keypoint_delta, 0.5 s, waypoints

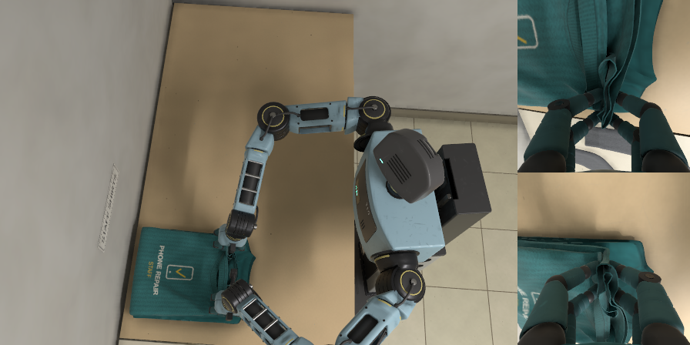R -75 1570 416, -20 98 1, 98 20 -6, 3, tips 18 -10 128, 19 9 129, -19 11 130, -19 -8 128. L -81 1571 222, -21 98 1, 98 21 -7, 1, tips 18 11 129, 19 -6 127, -19 -9 128, -19 8 129. Base. Camera 1651, 1 92 38, 100 -1 0

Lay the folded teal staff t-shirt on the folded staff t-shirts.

R507502500512502499503499499t500518490i500470480m500468479r500529480 L506502499504500501512503500t501480490i500527482m500529481r500471480 B500500500
